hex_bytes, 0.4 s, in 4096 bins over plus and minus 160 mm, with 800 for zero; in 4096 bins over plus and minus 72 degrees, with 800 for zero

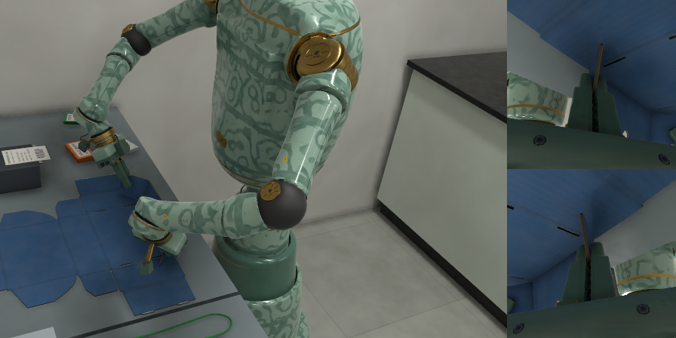R -234 891 1319, 50 84 -21, 22 11 97, 2. L -95 891 1053, 12 84 53, -92 -11 38, 2. Base. Camera 945, 6 52 85, 99 -12 0

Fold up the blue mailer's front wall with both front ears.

7A16C5832617823577FF67A593882F9E8818A8FFFF800800800
